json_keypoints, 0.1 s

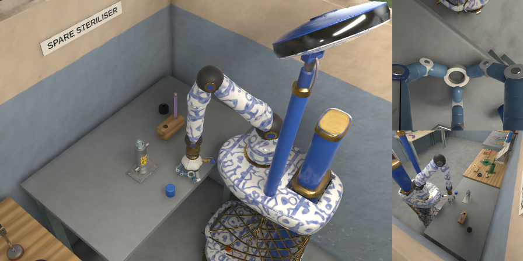R 302 175 0, 1 0 -100, -9 100 0, 31, tips 0 -25 132, 19 11 132, -20 11 132. Base. Camera -307 1059 1462, 38 -56 -73, -80 -59 4
{"arm": {"points": [300.8, 174.7, 120.0, 304.2, 149.7, 0.0, 299.7, 200.4, 0.1], "thumb": [0.0, -25.0, 132.1], "index": [19.4, 10.9, 132.4], "middle": [-20.0, 11.4, 132.3]}, "base": [0.0, 0.0, 0.000]}

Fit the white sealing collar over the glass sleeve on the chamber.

{"arm": {"points": [300.8, 174.7, 120.0, 303.6, 157.2, 0.0, 300.4, 192.9, 0.1], "thumb": [0.0, -21.6, 130.1], "index": [12.9, 7.5, 128.4], "middle": [-13.7, 7.8, 128.5]}, "base": [0.2, 0.0, 0.000]}
